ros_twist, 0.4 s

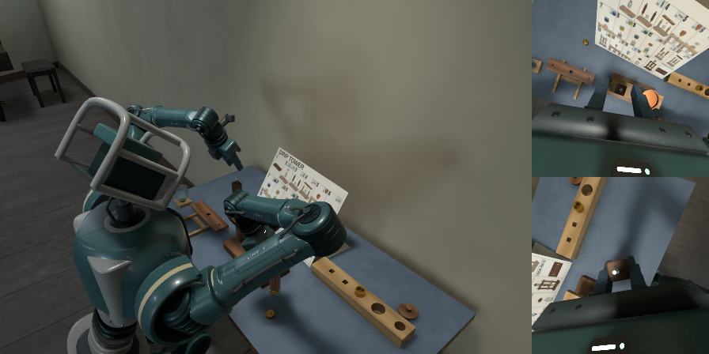R 343 -151 211, 26 -42 -87, -83 -55 1, 26. L 429 179 357, 45 7 -89, 15 -99 0, 40. Base. Camera -98 -717 924, 51 69 -51, 80 -60 -3

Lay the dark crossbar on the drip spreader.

right_twist: {linear: {x: 0.115, y: 0.184, z: 0.123}, angular: {x: -0.01, y: -0.01, z: 1.15}}
right_gripper: {position: 0.000}
left_twist: {linear: {x: -0.007, y: 0.099, z: -0.027}, angular: {x: -0.07, y: 0.19, z: 0.62}}
left_gripper: {position: 0.076}
cmd_vel: {linear: {x: 0.000, y: 0.000}, angular: {z: 0.000}}
